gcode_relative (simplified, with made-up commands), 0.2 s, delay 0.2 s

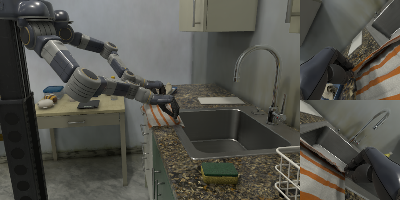R 616 -163 956, 47 -9 -88, 88 0 47, 0, tips 15 44 124, 22 51 126, 4 48 124, -12 47 121, -28 49 110. L 618 140 958, 46 22 -86, -88 0 -48, 0, tips 14 -45 122, 22 -52 126, 2 -49 126, -13 -46 122, -27 -49 109. Base. Camera 374 -1207 1334, 12 95 -27, 99 -13 -1

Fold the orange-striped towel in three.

T1 G91 G1 X-12.2 Y1.3 Z-5.7 A0.3 B-4.0 C0.2 S0.0
T2 G91 G1 X-12.3 Y-1.1 Z-5.9 A-0.4 B-4.1 C-0.5 S0.0
